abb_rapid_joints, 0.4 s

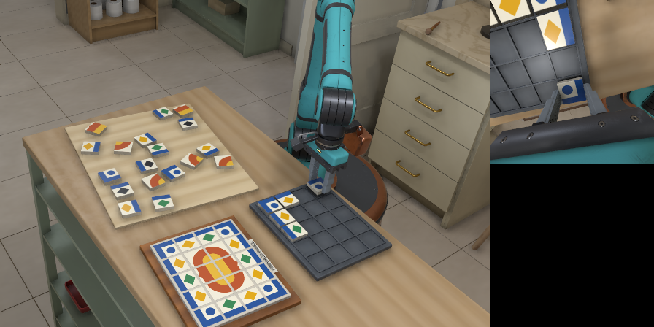R joints -40 -1 108 -1 74 -127, 502 348 903, 0 0 -100, -22 -98 0, 44. Camera 1524 989 1824, -60 -53 -60, -71 70 9
MoveAbsJ [-39.9,-1.0,107.9,-0.8,73.7,-127.5], vmax, fine, tool0;
g_MoveTo 43.9;

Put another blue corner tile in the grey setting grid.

MoveAbsJ [-39.8,-0.7,108.7,-0.7,72.7,-127.5], vmax, fine, tool0;
g_MoveTo 34.9;
